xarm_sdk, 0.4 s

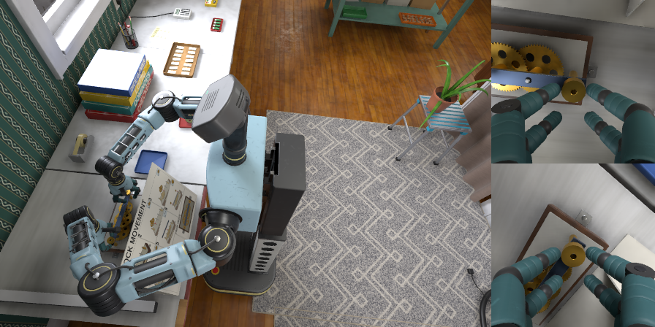R 514 -21 94, -1 0 -100, -81 -58 0, 27, tips 18 -21 131, 19 22 131, -19 21 131, -19 -20 130. L 540 171 94, 0 1 -100, -12 99 1, 28, tips 19 22 131, 19 -22 131, -19 -21 131, -19 21 130. Base. Camera 59 430 1166, -1 -53 -85, -99 -9 7
right.set_servo_cartesian([514.5, -20.6, 94.4, 179.8, 0.3, -54.4])
right.set_gripper_position(204)
right.move_thumb(18.1, -21.4, 131.2)
right.move_index(18.6, 21.7, 131.1)
right.move_middle(-18.6, 20.6, 130.7)
right.move_ring(-18.6, -20.5, 130.5)
left.set_servo_cartesian([540.3, 171.0, 94.4, 179.7, 0.0, -172.9])
left.set_gripper_position(210)
left.move_thumb(18.7, 22.0, 131.0)
left.move_index(18.6, -21.8, 131.4)
left.move_middle(-18.6, -21.0, 130.9)
left.move_ring(-18.6, 21.4, 130.5)
base.move(0.0, 0.0, 0.0)

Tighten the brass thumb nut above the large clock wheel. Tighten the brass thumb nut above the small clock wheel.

right.set_servo_cartesian([506.4, -37.4, 94.1, 179.9, 0.4, 8.8])
right.set_gripper_position(209)
right.move_thumb(18.1, -22.4, 131.2)
right.move_index(18.6, 20.7, 131.0)
right.move_middle(-18.6, 21.6, 131.2)
right.move_ring(-18.6, -22.2, 131.1)
left.set_servo_cartesian([529.3, 187.1, 94.9, 179.8, -0.2, -109.3])
left.set_gripper_position(211)
left.move_index(18.6, -21.6, 131.4)
left.move_middle(-18.6, -21.5, 131.0)
left.move_ring(-18.6, 22.0, 130.6)
base.move(0.2, 0.0, 0.0)
